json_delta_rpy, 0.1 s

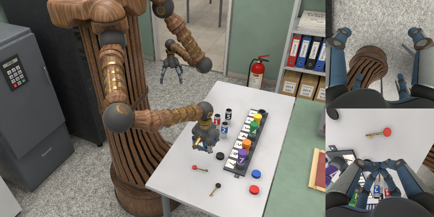R 539 -204 891, 0 18 -98, -66 74 13, 7, tips 0 -13 176, 15 0 176, 0 14 176, -15 0 176. L -49 550 751, 0 0 -100, 38 93 0, 195, tips 0 110 179, 110 0 179, 0 -110 179, -110 0 179. Base. Camera 880 -1167 1937, -41 68 -61, 88 47 -6

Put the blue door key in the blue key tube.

{"right": {"position": {"x": 0.7, "y": 2.7, "z": 9.7}, "rotation": {"roll": 3.4, "pitch": 2.5, "yaw": -7.6}, "grip": 0.00}, "left": {"position": {"x": 0.1, "y": -0.4, "z": 0.3}}}
